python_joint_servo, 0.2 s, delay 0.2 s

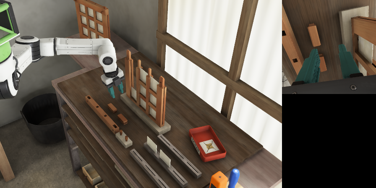R joints -40 75 96 88 -71 -76 63, 845 -85 972, 14 -6 -99, 90 -40 15, 38. Torso joints 547. Base. Camera -140 -813 1980, 66 39 -64, 51 -86 0
arm.servo_j([-0.691, 1.302, 1.682, 1.541, -1.235, -1.318, 1.093])
arm.gripper.move(0.038)
torso.move(0.547)
base.move(0.000, 0.000, 0.000)

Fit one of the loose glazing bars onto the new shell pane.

arm.servo_j([-0.658, 1.241, 1.759, 1.393, -1.265, -1.336, 1.183])
torso.move(0.546)
